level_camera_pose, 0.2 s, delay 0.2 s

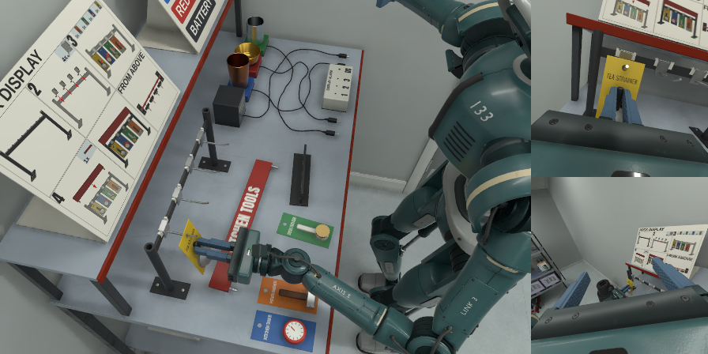R 160 384 687, -75 7 -65, -66 0 76, 110. L -138 819 397, -98 -4 20, 20 0 98, 11. Base. Camera 954, 0 81 58, 100 0 0
R540596422425507435434500576110 L466705349402496520520500598011 B500500500

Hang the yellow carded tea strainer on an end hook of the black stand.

L463705350402494520520500598007
